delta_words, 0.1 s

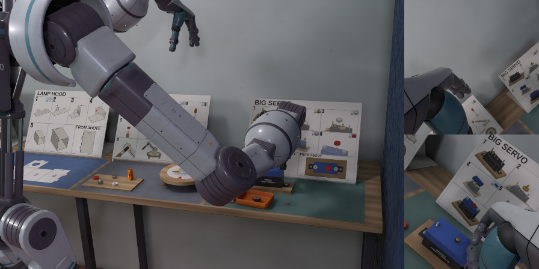R 255 623 1509, -2 100 -1, 19 1 98, 2, tips 24 41 133, 27 73 135, 9 55 79. L -73 191 1643, 0 100 0, -52 0 -85, 119, tips 21 14 152, 30 -130 154, 6 -130 154. Base. Camera 704, -1 31 95, 100 5 0

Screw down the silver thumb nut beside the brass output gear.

R down 3 near 1 cw 24 tipright 1 close 2t501508496i501492496m500501499 L right 0 tipaway 0 B500500500
